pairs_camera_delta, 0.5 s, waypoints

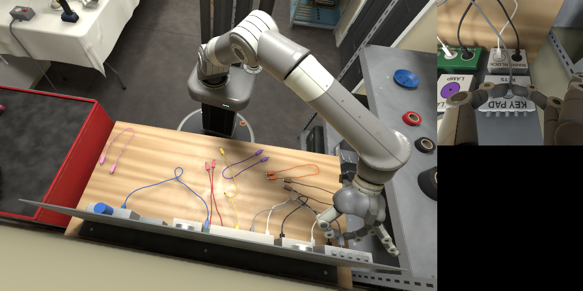R 340 257 603, -8 88 46, 99 13 -7, 6, tips 0 -17 157, 30 121 160, 0 13 159, -30 122 159. Base. Camera 1666, 3 -46 -89

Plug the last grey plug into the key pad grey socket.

position x=-5 y=+17 z=-6 rotation rx=-0.2 ry=-0.2 rz=-0.1 grip=-6 thumb thumb_x=+0 thumb_y=+19 thumb_z=-13 index index_x=+0 index_y=+2 index_z=-1 middle middle_x=+0 middle_y=-31 middle_z=-23 ring ring_x=+0 ring_y=+5 ring_z=-5 | base forward=+0 left=+0 turn_left=+0.0
